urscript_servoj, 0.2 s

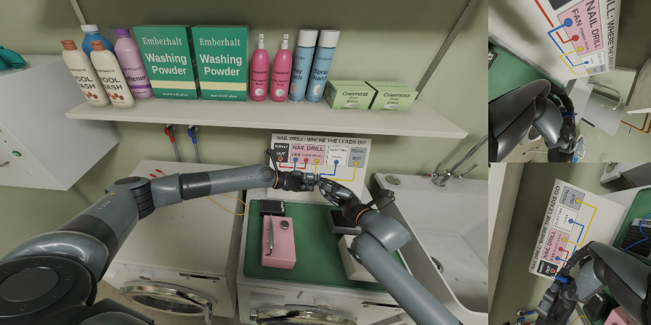R joints 12 46 -37 111 18 -20 144, 613 -93 237, 39 92 1, 77 -32 -55, 17, tips 17 24 124, 26 71 125, 6 44 75, -13 40 67. L joints 49 41 -60 93 111 -16 98, 622 -87 250, 4 -95 29, -54 23 81, 0, tips 15 -34 106, 25 -55 110, 6 -45 64, -14 -43 56. Torso joints 791. Base. Camera 130 26 703, 71 23 -66, 31 -95 0
servoj([0.2025, 0.7992, -0.6465, 1.9350, 0.3151, -0.3487, 2.5146]) # right
rq_move(211) # right
set_thumb([0.017, 0.024, 0.124]) # right
set_index([0.026, 0.071, 0.125]) # right
set_middle([0.006, 0.044, 0.075]) # right
set_ring([-0.013, 0.040, 0.067]) # right
servoj([0.8493, 0.7141, -1.0508, 1.6237, 1.9308, -0.2732, 1.7072]) # left
rq_move(255) # left
set_thumb([0.015, -0.034, 0.106]) # left
set_index([0.025, -0.055, 0.110]) # left
set_middle([0.006, -0.045, 0.064]) # left
set_ring([-0.014, -0.043, 0.056]) # left
set_torso([0.791])
set_base([0.000, 0.000, 0.0000])

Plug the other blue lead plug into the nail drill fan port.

servoj([0.1610, 0.7242, -0.6112, 1.9463, 0.2114, -0.4101, 2.5108]) # right
rq_move(212) # right
set_thumb([0.017, 0.024, 0.123]) # right
set_middle([0.006, 0.044, 0.074]) # right
set_ring([-0.013, 0.040, 0.066]) # right
servoj([0.8476, 0.7142, -1.0486, 1.6255, 1.9326, -0.2749, 1.7053]) # left
set_thumb([0.017, -0.039, 0.104]) # left
set_index([0.024, -0.048, 0.106]) # left
set_ring([-0.013, -0.043, 0.056]) # left
set_base([0.000, 0.000, 0.0001])
